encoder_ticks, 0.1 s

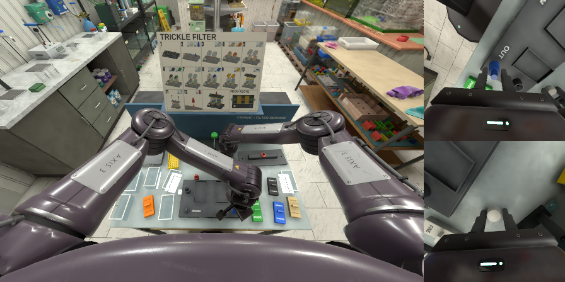R joints 79 12 -121 71 -56 0 18, 493 -75 16, 0 0 -100, 72 70 0, 36. L joints 81 -12 -117 94 -64 -12 135, 273 -104 67, 1 -2 -100, 87 49 0, 30. Torso joints 876. Base. Head 0 52. Camera 132 -1 730, 61 0 -79, 0 -100 0
2952,2189,676,2861,1416,2044,2249,36,2968,1911,712,3121,1315,1913,3589,30,876,0,0,2048,2048,2641

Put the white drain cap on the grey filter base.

2952,2190,676,2861,1416,2045,2248,0,2968,1911,712,3121,1315,1913,3589,30,876,0,0,2048,2047,2641
